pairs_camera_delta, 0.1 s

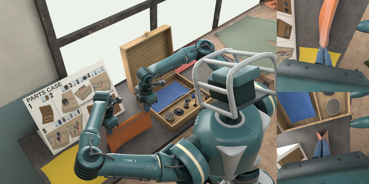R 40 81 1341, 6 72 69, 62 52 -59, 3. L -130 177 1252, 5 72 69, 61 53 -59, 3. Base. Camera 1907, -5 -72 -69

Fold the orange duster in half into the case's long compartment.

R: position x=-1 y=-22 z=-19 rotation rx=+0.1 ry=+0.1 rz=-0.1 grip=+1 | L: position x=-1 y=-22 z=-19 rotation rx=-0.5 ry=+0.0 rz=+0.1 grip=-3 | base forward=+0 left=+0 turn_left=+0.0
